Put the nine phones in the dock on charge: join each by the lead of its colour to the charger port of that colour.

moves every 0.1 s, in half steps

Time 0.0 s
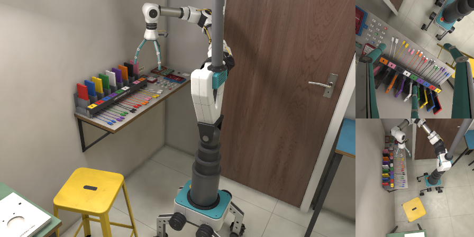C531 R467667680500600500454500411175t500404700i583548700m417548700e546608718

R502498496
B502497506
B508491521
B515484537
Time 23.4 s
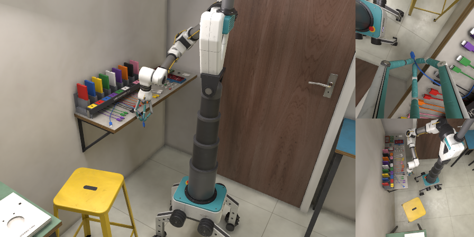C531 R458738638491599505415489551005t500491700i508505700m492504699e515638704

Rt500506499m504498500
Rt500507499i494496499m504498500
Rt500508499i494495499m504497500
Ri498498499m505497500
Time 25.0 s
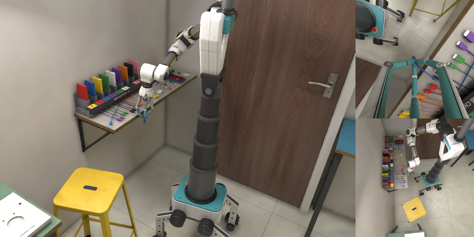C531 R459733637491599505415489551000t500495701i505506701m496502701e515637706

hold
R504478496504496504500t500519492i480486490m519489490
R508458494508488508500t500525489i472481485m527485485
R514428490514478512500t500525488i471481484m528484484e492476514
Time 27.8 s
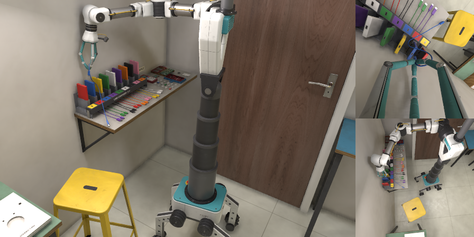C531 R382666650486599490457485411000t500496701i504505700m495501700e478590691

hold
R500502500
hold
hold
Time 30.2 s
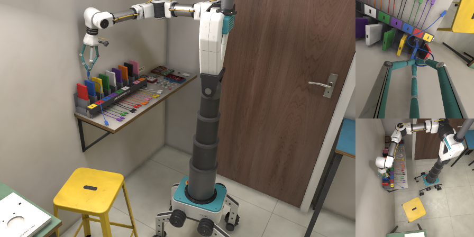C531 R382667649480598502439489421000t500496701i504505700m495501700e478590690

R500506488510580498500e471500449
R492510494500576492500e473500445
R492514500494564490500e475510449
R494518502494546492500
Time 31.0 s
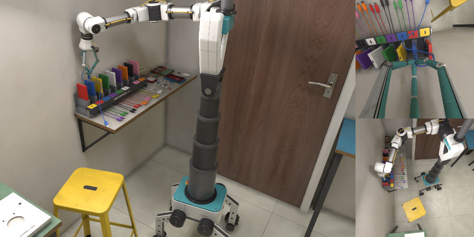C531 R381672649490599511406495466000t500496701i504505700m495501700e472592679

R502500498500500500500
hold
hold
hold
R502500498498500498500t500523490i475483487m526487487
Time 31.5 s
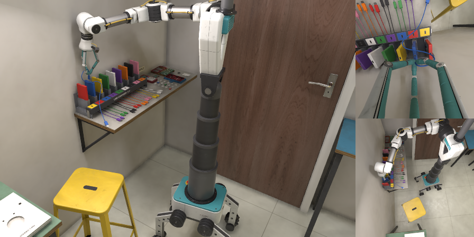C531 R381672649490599511406495466000t500496701i504505700m495501700e472593679

R502502500496502498500t500521491i477484488m524488488
R502506500496502498500t500520491i478485489m522489489
R502506498t500519492i479485490m521489490
R502506498i480486490m521490490
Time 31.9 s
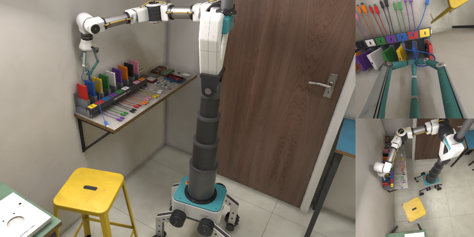C531 R381673650491599509406495467000t500495701i505505700m495501700e472593679

R502504498500500502500t500518492m520490490
R500504500500500508500m520490491
R500504502500498512500t500518493i481486491
R496504506500490512500m519491491
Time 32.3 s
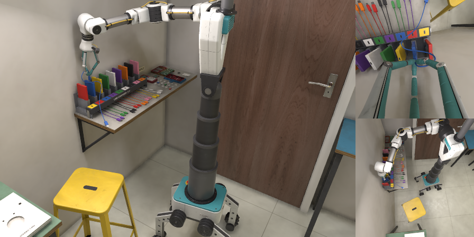C531 R381674650489599509406493467000t500495701i505505700m495501700e473594681

R492502506500482506500t500518493
R494504502500488502500
R502502496500500500500t500517493
R512502488500518500500i482486491
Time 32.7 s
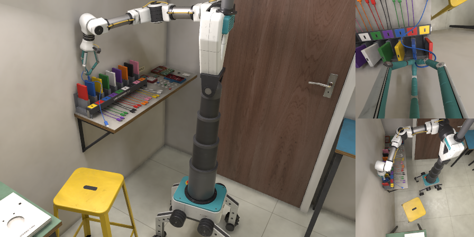C531 R380674651485598508409489461000t500495701i504506700m495501700e474594683

R520502484500528500500
hold
R506504494500506500500
R498504500500494500500
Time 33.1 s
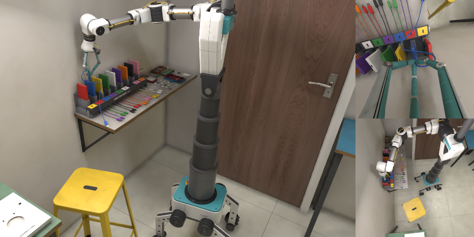C531 R382674649485598510405489472000t500495701i504505700m495501700e475595683

R496506504500488500500
R496506502
Rm519491492
hold
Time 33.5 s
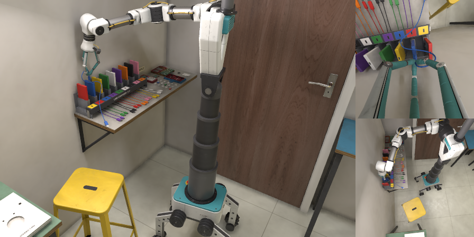C531 R381674650485598509406489467000t500495701i504505700m495501700e475595683

R502504496
hold
hold
hold
R502498496
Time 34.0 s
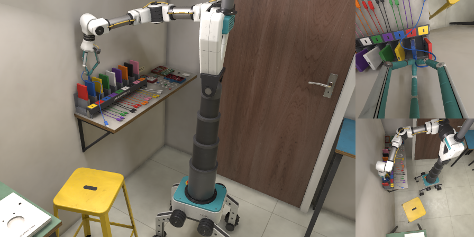C531 R381674650485598509406489467000t500495701i504505700m495501700e475595683

R502492496500498498500e496490496
R504490496500500494500
R504490494500500492500
hold
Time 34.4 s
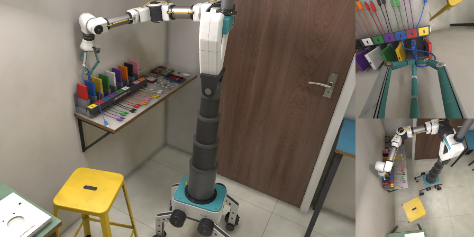C531 R381673650487599509406491466000t500495701i505505700m495501700e474593682

hold
hold
hold
R498498496
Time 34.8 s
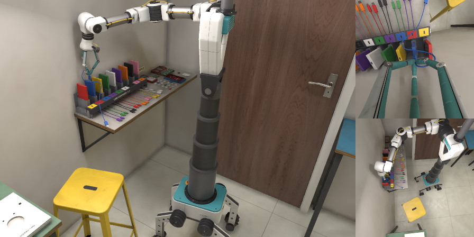C531 R381673650489599509406492467000t500495701i505505700m495501700e473593681

R496498496
R496502496
R498504496
R500506496
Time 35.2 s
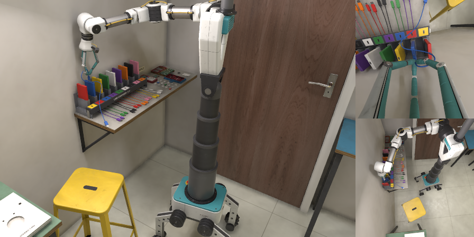C531 R380673649489599509406492467000t500495701i505505700m495501700e473593680

R502506498
R504504500500500504500
R502502504500498508500
R498502508500490506500
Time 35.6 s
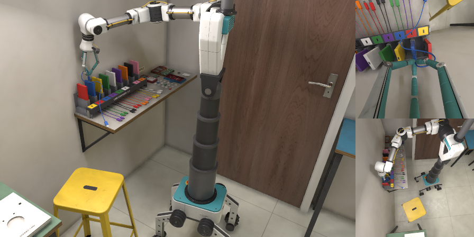C531 R380674650486599509407490466000t500495701i505505700m495501700e474594681

R494502508500484504500
hold
R502502498500502500500
R512502490500518500500
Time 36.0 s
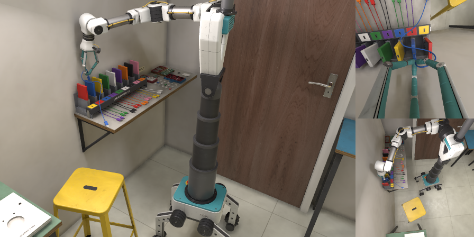C531 R379674651485599508408489462000t500495701i505505700m495501700e474594683

R518502486500528500500
hold
R506502494500506500500
R498502500500494500500
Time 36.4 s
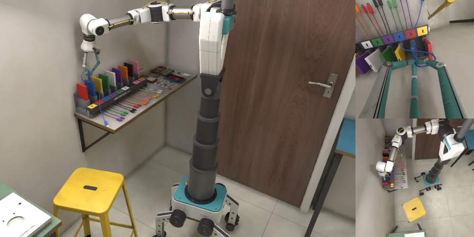C531 R381674649486599509405489471000t500495701i505505700m495501700e474595683

R496502504500488500500
R496502502
hold
hold
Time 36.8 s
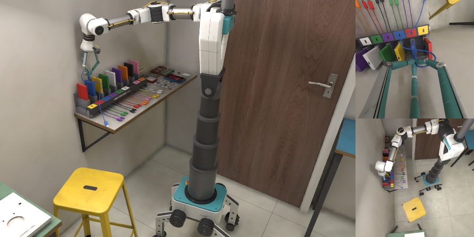C531 R380674650485599508406489467000t500495701i505505700m495501700e474595683

hold
R502506498
R502510498
R502514498
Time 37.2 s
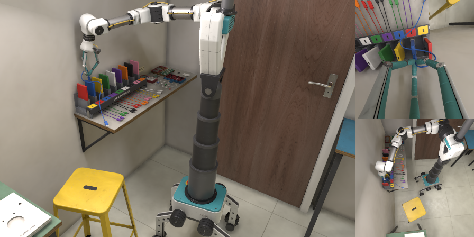C531 R380674650485599508406489467000t500495701i505506700m495501700e474595683

R502516498
R502518498
R502520498
R504522498
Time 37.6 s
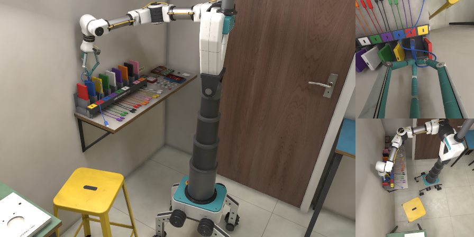C531 R380675650485598508407488466000t500495701i505506700m495502700e474596682

R504524498
hold
hold
hold
R502510498
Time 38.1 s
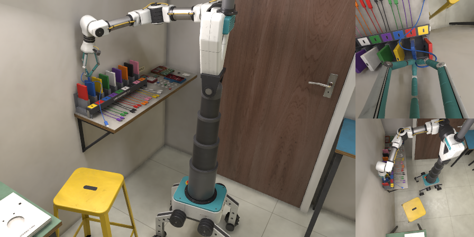C531 R380676650485598508407488466000t500496700i505506700m495502700e474596682

R502502498i482486492m518491492e500494500
R502496498t500510495i488490494m512494494
R502490498t500498498i500497498m500501498
Rt500489499i509502499m492506499
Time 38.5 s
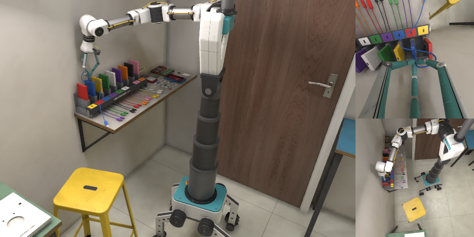C531 R380675650485599508406489466000t500494700i505505700m495502699e474595682

Rt500488500i510503500m490507500
R504494496t500490500i510503500
Rt500497500i504502500m496502501
Rt500501500i501500500
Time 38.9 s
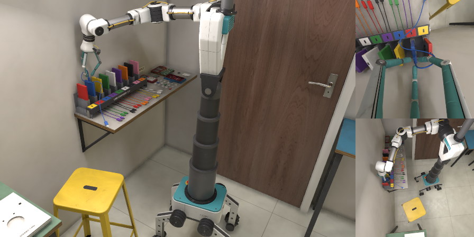C531 R380675650485599508406489467022t500482699i515508699m486508699e474594683

Ri499500500
R506488498t500499500
R512470496t500499500
R520452498
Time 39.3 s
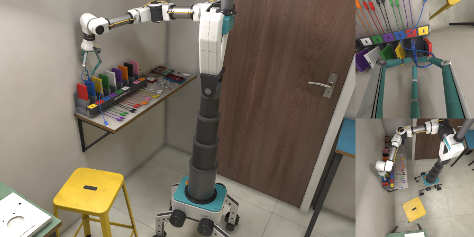C531 R381673650485599508406489467022t500482700i515508699m485508700e475594684

R532440503
R546450495500506498500t500505500i497498500m504498500
R562476479498518496500t500504499i495497499m506497498
R567510454494532496500t500502500i499499500m502499500e510508516
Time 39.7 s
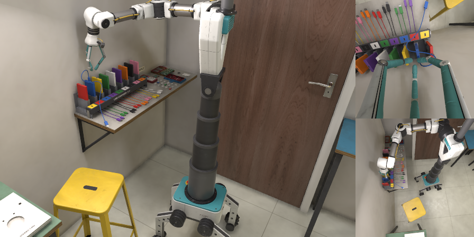C531 R389666649486599508405489472013t500486699i511506699m490506699e478591689

R562542429492542494500t500502499i498499499m503498499
R554564415492548492500t500506498i493496497m507496497
R548574407492550492500t500501500i499499500m501499500
R544578405490552492500t500504499i495497498m505497498
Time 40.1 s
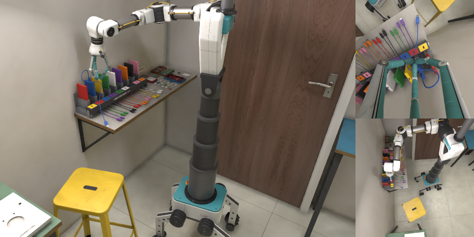C531 R398676635492599507400492499006t500489698i508504698m493504698e477596687

R544578407490552494500t500497501i504502502m495503502
R544582409490550494500t500498501i503502502e491554460
R542586413492548494500m495503502
R534594423492544494500
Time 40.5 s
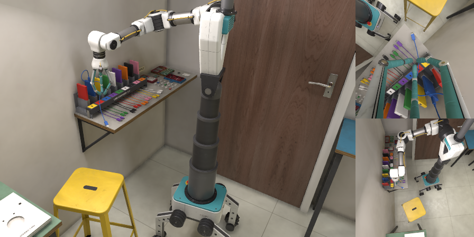C531 R406691620498600503404497529012t500487699i511506700m489506699e475605680

R528602433492538494500
R515608454494528496500
R505610476
R496598494498508500500
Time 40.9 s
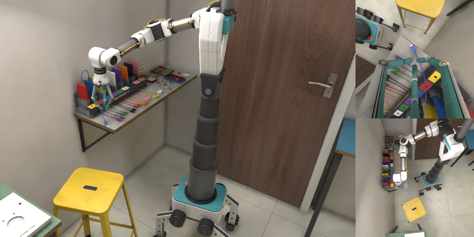C531 R408707613501600500410501543013t500487699i511506700m489506699e475617672

R492580500e507534474
R494554502
hold
R500510498
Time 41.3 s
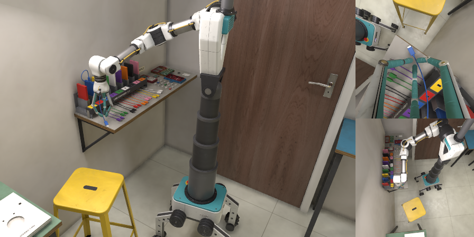C531 R407718613501600499410501544013t500487699i511506700m489506699e476621669

hold
hold
hold
R500500498502486500500
R500504498502470500500
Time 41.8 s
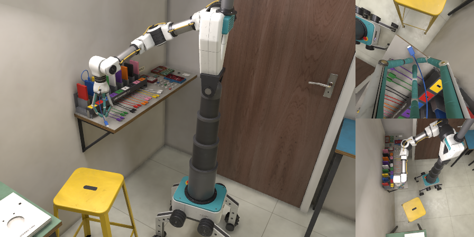C531 R407719613501600500409501542013t500487699i511506700m489506699e476621668

R500508496500450502500
R500510496500436502500
R500512496500424500500
R498514496500418500500e492490488
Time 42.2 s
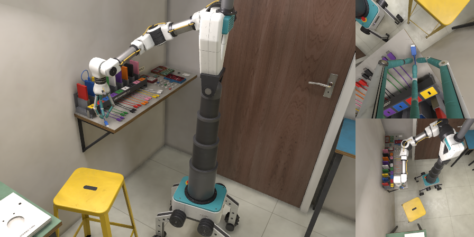C531 R406721613500600500400500504013t500487699i511506700m489506699e476621668

R498514494500418500500
R498514494500424502500
R500514496502438500500
R502518496502454500500
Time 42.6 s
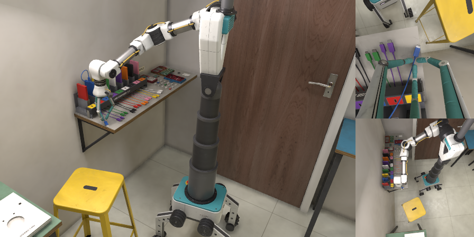C531 R406724612500600500407500463013t500487699i511506700m489506699e475620666

R500520498500472500500
R502522498500486500500t500502500i497498500m502499500
R502516498t500505500i495497500m504498500
hold
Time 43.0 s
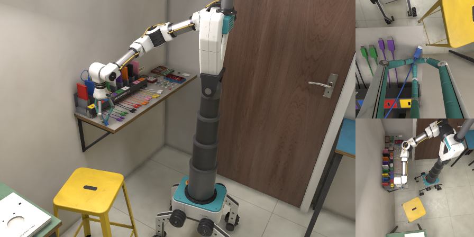C531 R406727612500600500411500454007t500490700i508504700m491506700e475622664

Rt500505500i495497500m504498500
Rt500506500i499499500m505497500
hold
Rt500507499i500499499m506496499
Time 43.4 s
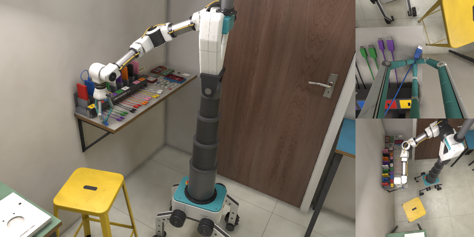C531 R406727612500600500411500454005t500492701i507505701m492505701e475622664

Rt500502499m507495499
hold
Rm508495498
Rt500507498i496496498m506496497
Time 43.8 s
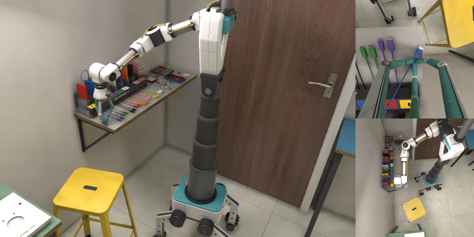C531 R406727612500600500411500455004t500491701i507505700m494503701e475622664

Rt500510497i492494497m510494495
R502496498
R506488494
R510478492t500507497i495496498m508494496
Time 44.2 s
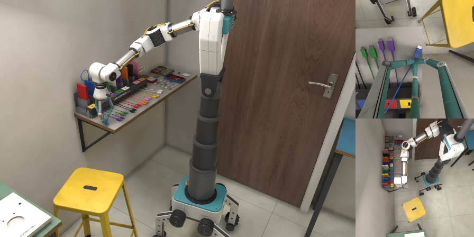C531 R406727612500600500411500455001t500493700i505505700m495504701e475622664

R514472490
R516470490
R512478492
hold
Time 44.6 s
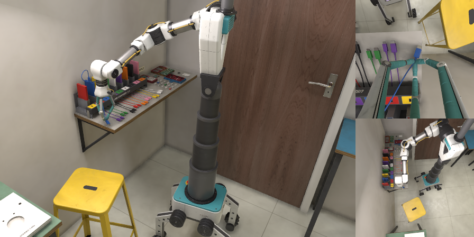C531 R408722611500600500411500455001t500493700i505505700m495504701e475620667

hold
hold
R502494498500512500500i496496498e496494500
R502490500500526500500t500504498i498497498m505496497
R502482500500544500500t500499499i503500499m499500498
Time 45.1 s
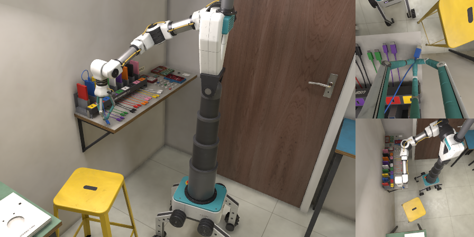C531 R408722611500600500408500460001t500492700i505505699m495504700e475619667

R502478500500560500500t500495500i506502500m495502499
R502474500500572500500t500495500m494502500
R504474502500576500500t500496500m493502500
R504474502500576500500m498501500e504500510
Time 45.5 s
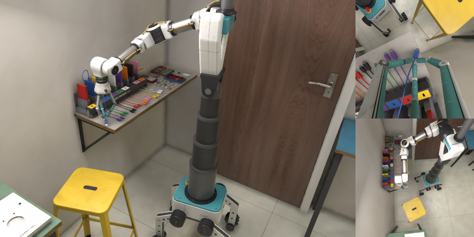C531 R409718611500600500400500497013t500487700i511506699m489506700e476620669

R504476502500570500500e502498510
R504480498500560500500
R502484498500546500500t500501500
R502490498500528500500
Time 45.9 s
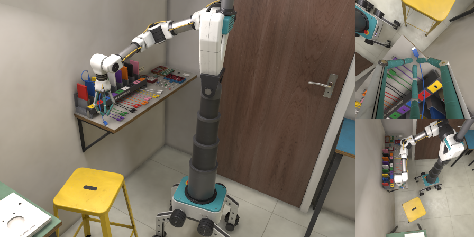C531 R409715612500600500406500533013t500487700i511507699m489507699e476620671

hold
hold
hold
hold
R496514502500504500500
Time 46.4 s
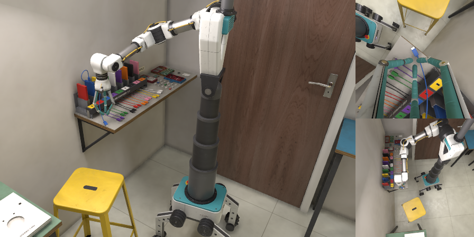C531 R409714612500600500408500538013t500487700i511507699m489507699e476620671

R490530504500510500500
R486546506502514500500
R484550508502514500500
R488546506502512500500
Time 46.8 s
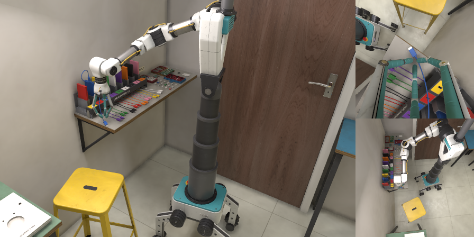C531 R407721613500600500410500544013t500487700i511507699m489507699e476623667

R492536504500508502500
R496528500
R500524500
R500516498
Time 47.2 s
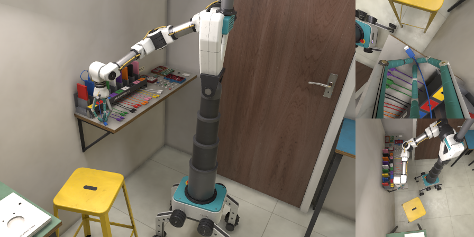C531 R406727614500600500412500547013t500488699i511507699m489507699e477626665

hold
hold
Rt500503500i498499500m502499500
R502498498t500505500i496497500m504498500
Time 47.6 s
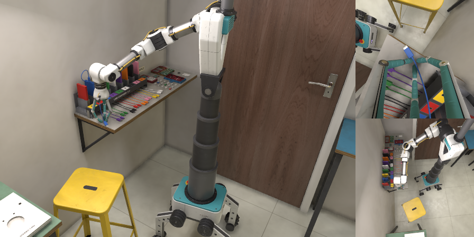C531 R405728614500600500412500547012t500488700i511507699m489506699e477627664

Rt500505500m504498500
Rt500505500i496497500m504497500
Rt500505500i496498500m504497500
Rt500504500i496498500m504497500
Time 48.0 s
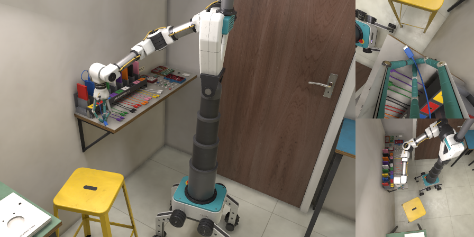C531 R405728614500600500412500547000t500494700i506504700m494504700e477627664

R502496498t500502499i498499499m502499499
R506488496t500507498i492495497m508495497
R512478492t500508497i491495496
R516472490i492495497m508495497e498484516
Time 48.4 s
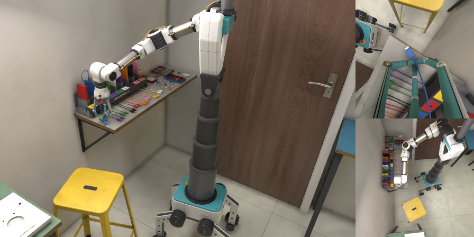C531 R406726613500600500412500547000t500496700i505504700m495503700e477626665

R516472490
R510478492
R506488494
hold
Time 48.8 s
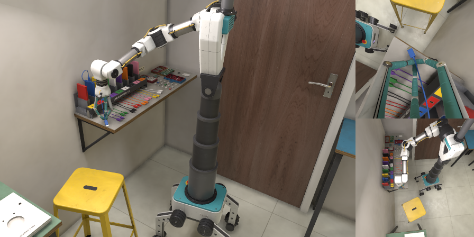C531 R408723612499600500412500547000t500496700i505504700m495503700e477624668

hold
hold
R520498496504494502500
R542500493506488506500
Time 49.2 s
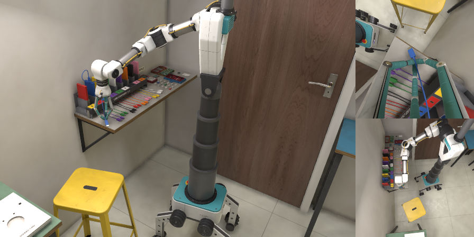C531 R409723612499600501411499546000t500496700i505504700m495503700e477624668

R572502492512480510500
R594502490514474514500
R612504489518468516500e527508553
R622508487522464521500e527510545
